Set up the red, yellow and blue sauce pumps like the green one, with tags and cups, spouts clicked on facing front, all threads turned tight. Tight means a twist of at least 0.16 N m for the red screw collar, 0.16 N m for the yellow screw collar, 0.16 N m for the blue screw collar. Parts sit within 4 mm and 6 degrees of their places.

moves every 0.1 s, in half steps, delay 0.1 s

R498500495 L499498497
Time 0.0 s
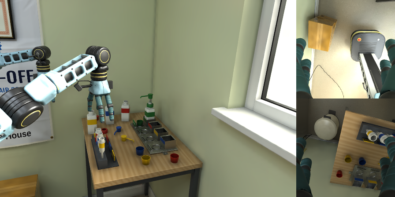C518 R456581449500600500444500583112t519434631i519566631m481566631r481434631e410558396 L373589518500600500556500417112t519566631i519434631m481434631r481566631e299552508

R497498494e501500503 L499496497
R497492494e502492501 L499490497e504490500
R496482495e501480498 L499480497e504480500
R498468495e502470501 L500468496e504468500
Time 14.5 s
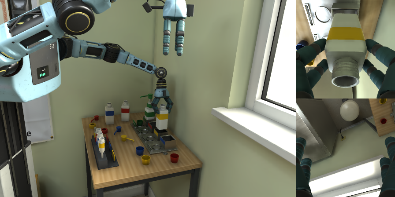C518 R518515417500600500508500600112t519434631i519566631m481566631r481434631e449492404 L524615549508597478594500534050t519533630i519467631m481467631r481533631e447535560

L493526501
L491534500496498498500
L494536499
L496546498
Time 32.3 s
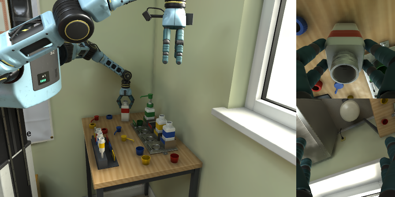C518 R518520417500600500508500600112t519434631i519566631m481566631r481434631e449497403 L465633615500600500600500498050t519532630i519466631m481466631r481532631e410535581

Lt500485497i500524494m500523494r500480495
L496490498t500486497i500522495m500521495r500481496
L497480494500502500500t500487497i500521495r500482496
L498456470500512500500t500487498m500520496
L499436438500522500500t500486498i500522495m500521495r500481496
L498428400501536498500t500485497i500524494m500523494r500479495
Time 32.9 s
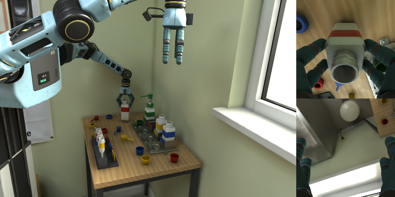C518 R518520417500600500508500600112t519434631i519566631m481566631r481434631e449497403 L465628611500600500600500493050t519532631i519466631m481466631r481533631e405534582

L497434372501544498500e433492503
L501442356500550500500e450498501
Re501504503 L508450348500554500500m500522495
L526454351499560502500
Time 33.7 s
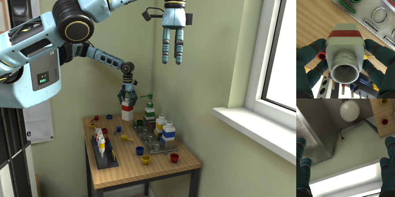C518 R517520417500600500508500600112t519434631i519566631m481566631r481434631e449498404 L477612570500600501575501434050t519532631i519466631m481466631r481533631e405533582

L650500482498562499500
L653506506500556500500
L649508517501552498500e645512434
L632508520501544498500
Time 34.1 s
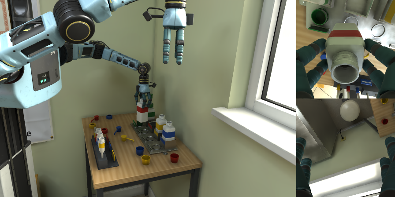C518 R518520417500600500508500600112t519434631i519566631m481566631r481434631e449498404 L502613569498600500549500413050t519532631i519466631m481466631r481533631e429535575

L608506518502536496500
L569504511502522496500
L533502506502512496500
hold
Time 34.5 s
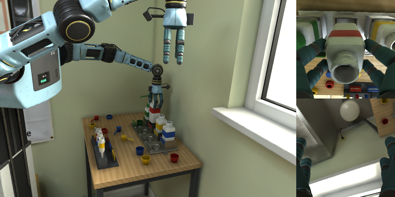C518 R518520417500600500508500600112t519434631i519566631m481566631r481434631e449497403 L516615571499600500534500406050t519532631i519466631m481466631r481533631e443537566

hold
hold
hold
hold
hold
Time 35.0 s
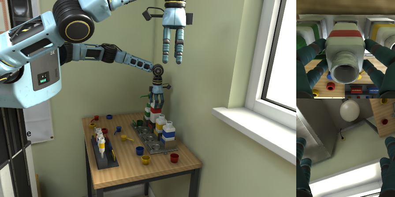C518 R518520417500600500508500600112t519434631i519566631m481566631r481434631e449497403 L516615572500600500534500406050t519532631i519466631m481466631r481533631e443537566

L495496497
hold
hold
hold
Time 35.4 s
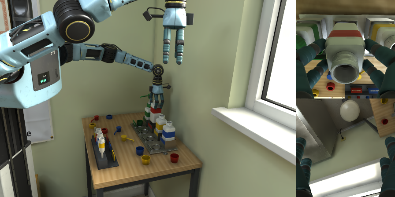C518 R518520417500600500508500600112t519434631i519566631m481566631r481434631e449497403 L516615572500600500534500406050t519532631i519466631m481466631r481533631e442537566

hold
L497512496
L497524496499500502500
L495534497
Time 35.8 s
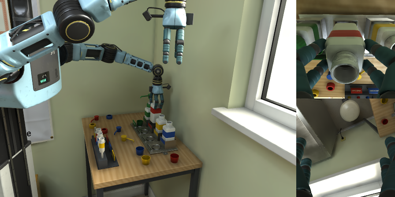C518 R518520417500600500508500600112t519434631i519566631m481566631r481434631e449497404 L516616572500600500534500406050t519532631i519466631m481466631r481533631e443537565

L496536498
L496546498
L496558498t500486498i500522495
L496558498
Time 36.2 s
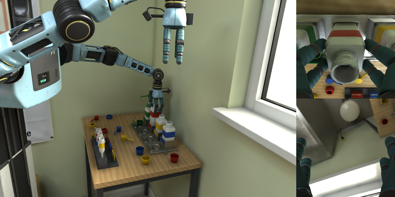C518 R518520417500600500508500600112t519434631i519566631m481566631r481434631e449497404 L516624572499600499534500406050t519532631i519466631m481466631r481533631e445541563

L496548498
L496528498
hold
L496502498m500521495r500481495
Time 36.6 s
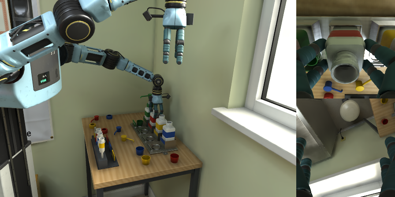C518 R518520417500600500508500600112t519434631i519566631m481566631r481434631e449497404 L516631572499600500534500406050t519532631i519466631m481466631r481533631e447545560

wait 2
Lt500487497i500521495m500520495r500481496
Lt500493499i500511498m500510498r500490498
Lt500500501i500500501m500500501r500500501
Lt500502500i500498500m500498500r500502500
Lt500504500i500496500m500496500r500504500
Lt500508500i500493500m500493500r500507500
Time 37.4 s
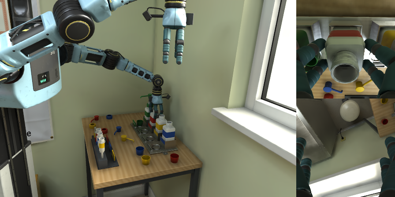C518 R518520417500600500508500600112t519434631i519566631m481566631r481434631e449497404 L516631572499600500534500406055t519535631i519463631m481464631r481535631e447545560

Lt500507500
Lt500504500i500497500m500497500
Lr500502500
hold
hold
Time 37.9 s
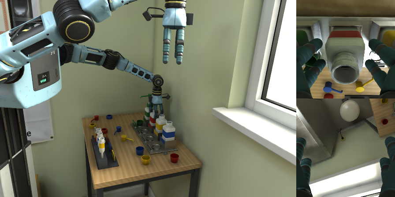C518 R518520417500600500508500600112t519434631i519566631m481566631r481434631e449497404 L516631572499600500534500406066t519541631i519459631m481459631r481541631e447545560

hold
R492500498 L496496498
R492490498e501494503 L496486498e505490494
R493474496e501476503 L496470498e505472494
R493456496e503462504 L496452498e505456494
R493448496e502450501 L497444496e505448494
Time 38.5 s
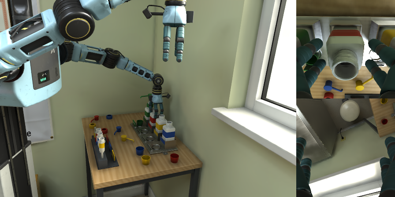C518 R518517417500600500508500600112t519434631i519566631m481566631r481434631e449494404 L516627572499600500534500406066t519541631i519459631m481459631r481541631e447541560

R493452496e502454501 L496448495e505454494
R493468496e502468501 L496464495e505470494
Re502486501 L496482498
hold
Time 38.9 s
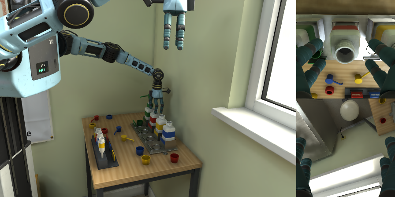C518 R518510417500600500508500600112t519434631i519566631m481566631r481434631e449487404 L516621572499600500534500406066t519541631i519459631m481459631r481541631e447534560

hold
hold
hold
L495492497
L494482495t500494500i500506500m500506500r500494500
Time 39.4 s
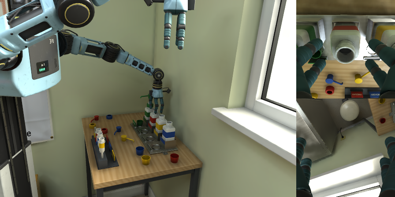C518 R518510417500600500508500600112t519434631i519566631m481566631r481434631e449487404 L516621572499600500534500406066t519541631i519459631m481459631r481541631e447534560

L481458476500488500500t500488500i500512500m500512500r500488500
L463438454500472500500t500488500i500512500m500512500r500488500
L435444418500454500500t500493500i500508500m500507500r500493500
L413464391500442500500t500494498i500510498m500510498r500490498
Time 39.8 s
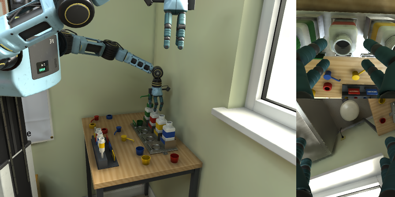C518 R518510417500600500508500600112t519434631i519566631m481566631r481434631e449487404 L513615568499600500541500409045t519530631i519469631m481469631r481531631e441529567

L398484372500436500500t500497500i500504500m500504500r500496500
L393494365500432500500t500492499i500511498m500511498r500489498
L394498363499432502500t500500501i500500501m500500501r500500501
L394500363497432501500
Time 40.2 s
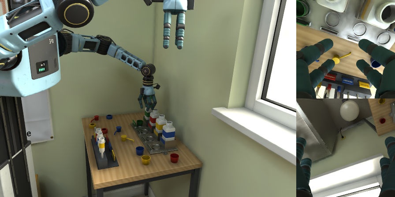C518 R518510417500600500508500600112t519434631i519566631m481566631r481434631e449487404 L498612548500600501570500429031t519524631i519477630m481477630r481523630e431526574

R495502497 L394500363497432501500t500503501
L391500364497432501500t500501500i500498500e504502497
Re502502501 L391500364499432502500m500499500r500501500e519504490
L391500364499432502500e532510483
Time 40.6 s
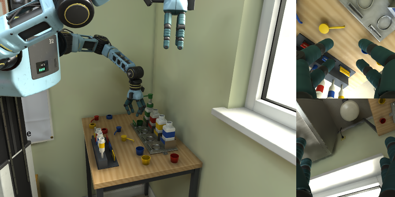C518 R518510417500600500508500600112t519434631i519566631m481566631r481434631e449487403 L481612526501600500592499460036t519526631i519474631m481474631r481526631e430526574

L394500363499432502500e547516471
L394500363499432502500
L394498363499432502500
L394500365499434502500
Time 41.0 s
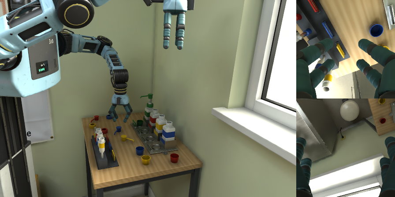C518 R518510417500600500508500600112t519434631i519566631m481566631r481434631e449488404 L464612504501600501600499498036t519526631i519474631m481474631r481526631e439529569

L405498380497442501500
L421500402497452501500
L448498436498468499500
hold
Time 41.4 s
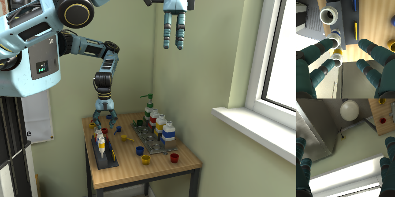C518 R518510417500600500508500600112t519434631i519566631m481566631r481434631e449488404 L450612486500600500596500529036t519526631i519474631m481474631r481526631e448536558

hold
hold
hold
hold
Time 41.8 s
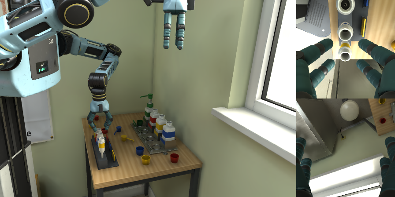C518 R518510417500600500508500600112t519434631i519566631m481566631r481434631e449488404 L448612484501600500594499534036t519526631i519474631m481474631r481526631e449537557

hold
hold
L498500499
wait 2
L496524498e504506493
L496546498e504516488
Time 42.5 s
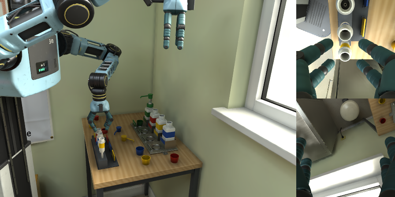C518 R518510417500600500508500600112t519434631i519566631m481566631r481434631e449488404 L448613484500600500594500534036t519526631i519474631m481474631r481526631e449537557

L496560498e503522486
L498558499t500495500i500505500m500505500r500495500
L498542499500500500500
L496524498t500495500m500505500r500495500
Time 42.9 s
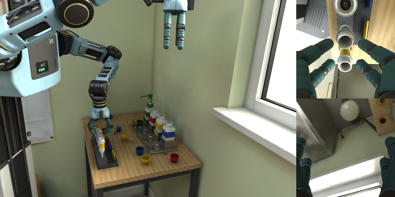C518 R518510417500600500508500600112t519434631i519566631m481566631r481434631e449487403 L448622483500600500594500534030t519523631i519477631m481477631r481523631e449541555

Lt500496500i500505500m500505500r500495500
Lt500490497i500515495m500515495r500485495
L498500499t500498500i500503500m500502500r500497500
Lt500491497i500514495m500514495r500486495
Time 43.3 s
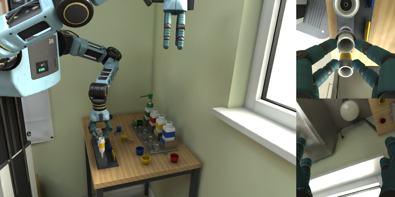C518 R518510417500600500508500600112t519434631i519566631m481566631r481434631e449487403 L448623483500600500594500534021t519519631i519482630m481487629r481513629e449542554

Lt500483493i500525488m500521490r500479490
Lt500482492i500526487m500522489r500479489
Lt500486495i500521492m500510496r500490496
L498494499t500491498i500514496m500502500r500498500
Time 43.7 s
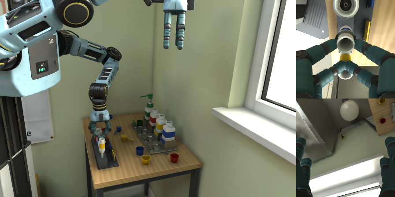C518 R518510417500600500508500600112t519434631i519566631m481566631r481434631e449487403 L448623483500600500594500534018t519517630i519482630m481494627r481506626e449542555

L498474499t500496499i500508498m500496502r500504502
L498452499t500497499i500506498m500494502r500506502
L496432498t500497500i500505499m500494502r500506502
L502420501
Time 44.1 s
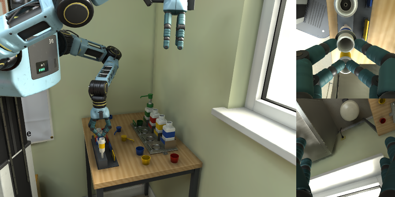C518 R518510417500600500508500600112t519434631i519566631m481566631r481434631e449487403 L448617483500600500594500534021t519518631i519481631m481490629r481510629e449539556

L520410508500506500500t500497500i500505499m500497501r500503501
L548402521500510500500i500504499m500497501r500503501e492440528
Re503506504 L582402534500518500500t500498499
L606408547502522501500i500503499m500498501r500503501
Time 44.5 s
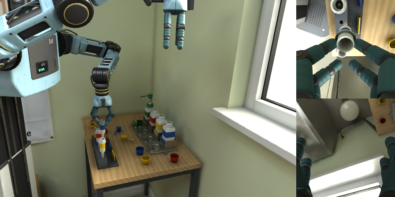C518 R518510417500600500508500600112t519434631i519566631m481566631r481434631e449488404 L454602486501600500596500529021t519518631i519481631m481486630r481514630e448531560

L623414553502524501500m500498500
L631420555500524500500
L635428557500524500500i500503499m500498500
L638436559500526500500t500499499
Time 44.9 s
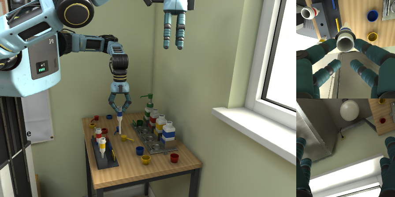C518 R518510417500600500508500600112t519434631i519566631m481566631r481434631e449487404 L475589495500600500599500516022t519518631i519480631m481484630r481515630e444523564

L642448561501526498500t500499500r500501500
L645460563501526498500
L647476564501526498500t500496499i500507498m500504499r500497499
L649488565501526498500t500494498i500509497m500506498r500494498e542492454
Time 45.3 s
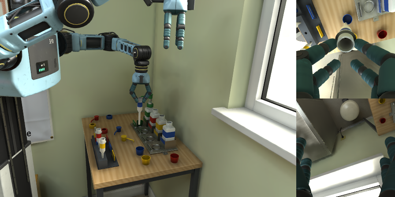C518 R518510417500600500508500600112t519434631i519566631m481566631r481434631e449487404 L499582506499600499600501501022t519519631i519481631m481484630r481516630e447521562

L649500565502526496500t500495499i500507498m500505499r500496499
L647508564502526496500t500496499i500505499m500501500r500499500
L629510556503522495500t500497500i500504499m500498501r500502501
L605512546502518496500t500498499m500497501
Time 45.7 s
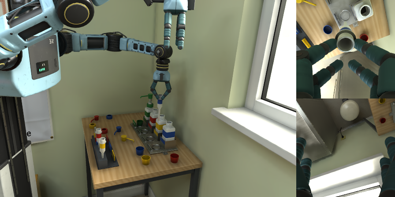C518 R518510417500600500508500600112t519434631i519566631m481566631r481434631e449487404 L523582516498600499599501487021t519518631i519481631m481488629r481513630e456521552

L567508528i500503499m500497501r500503501
L532504512502506496500
hold
L498500499t500499500m500498500
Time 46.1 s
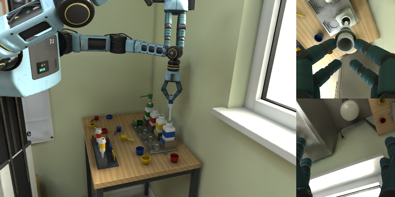C518 R518510417500600500508500600112t519434631i519566631m481566631r481434631e449487404 L532583520499600499598501482022t519518631i519481631m481485630r481515630e459522545

Li500503499r500501500
hold
L496508498r500501500
L495522497502500501500
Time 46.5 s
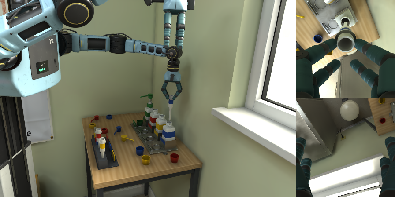C518 R518510417500600500508500600112t519434631i519566631m481566631r481434631e449487404 L532584520500600500598500482022t519519631i519481631m481484630r481516631e459522545

L495534497t500497499i500504499m500502500r500499500
L495542497501500503500t500496499i500505499m500503500r500498499
L496552498i500506498r500497499
L496568498i500505499
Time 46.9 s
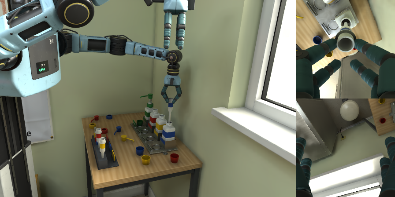C518 R518510417500600500508500600112t519434631i519566631m481566631r481434631e449487404 L532590520499600500598501482021t519518631i519481631m481486630r481515630e460525544

L496582498t500498500i500504499m500499500r500499500
L496590498r500501500
L496592498i500503499
L496592498t500498499m500499500r500502500
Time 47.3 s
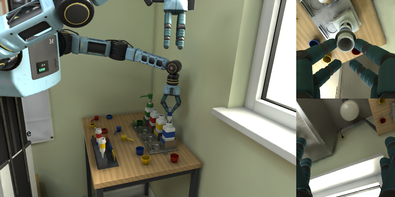C518 R518510417500600500508500600112t519434631i519566631m481566631r481434631e449487404 L532605520498600500598502482022t519519631i519481631m481485630r481514630e461532540

L496582500m500499500
L496568500
L494546499t500499500r500501501
L494526499
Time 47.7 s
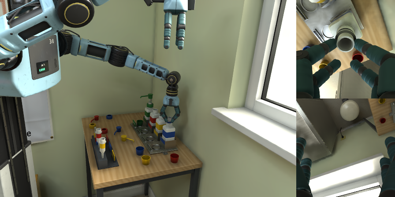C518 R518510417500600500508500600112t519434631i519566631m481566631r481434631e449487404 L532617520498600500598502482022t519519631i519481631m481485630r481516630e461538535

Lt500497499i500505499m500502500r500498500
Li500504499m500501500r500498500
Li500503499r500499500
Lt500498500m500499500
Lt500499500i500502499r500501500
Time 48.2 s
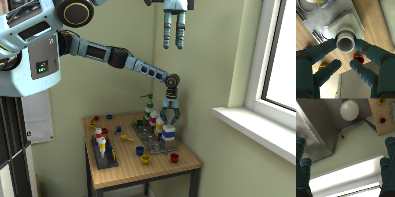C518 R518510417500600500508500600112t519434631i519566631m481566631r481434631e449487404 L532618520499600500598501482021t519518631i519481631m481485630r481515630e461538535

Li500501500m500499500
Lt500501500i500499500
Lt500503500i500497500m500497500r500503500
Lt500506500i500495500m500495500r500505500
Lt500507500i500494500m500492500r500508500
Li500496500m500493501r500507501
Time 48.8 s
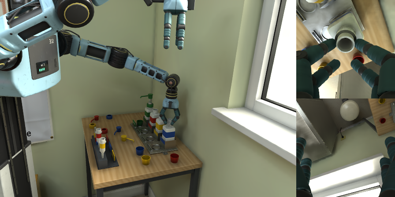C518 R518510417500600500508500600112t519434631i519566631m481566631r481434631e449487404 L532619520499600500598501482029t519522631i519478631m481482630r481518630e461538535

Lt500502500
Lm500497501
Lt500499500r500502500
hold
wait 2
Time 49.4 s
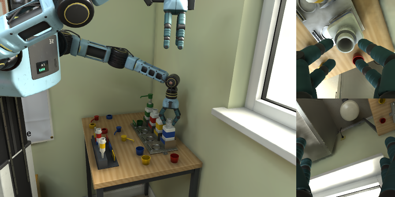C518 R518510417500600500508500600112t519434631i519566631m481566631r481434631e449487404 L532619520499600500598501482034t519525631i519475631m481476631r481525631e461538535

hold
L495496497
hold
L494496499
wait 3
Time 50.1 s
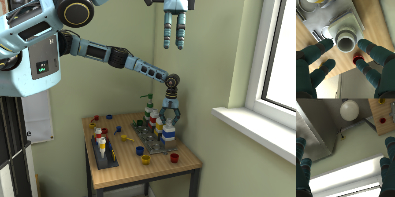C518 R518510417500600500508500600112t519434631i519566631m481566631r481434631e449487404 L532618520499600500598501482034t519525631i519475631m481476631r481525631e461538535

L495496497
R492490498e502494501 L495486497e503490490
R492474498e502478501 L496470498e503474490
R493458496e502462501 L496454498e503456490
R491450495e502454501 L495446497e503450490
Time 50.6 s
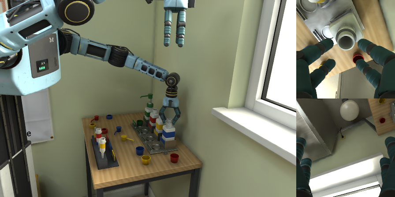C518 R518507417500600500508500600112t519434631i519566631m481566631r481434631e449484404 L532615520498600500598501482034t519525631i519475631m481476631r481525631e461535535

R491454495e504456502 L495450497e503454490
R492470498e502472501 L495464497e503470490
R492486498e503488504 L496482498
hold
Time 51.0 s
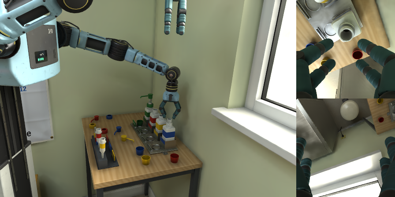C518 R518501417500600500508500600112t519434631i519566631m481566631r481434631e449478404 L532609520499600500598501482034t519525631i519475631m481476631r481525631e461528535

hold
hold
hold
L463498489501498498500t500501500m500498500r500501500
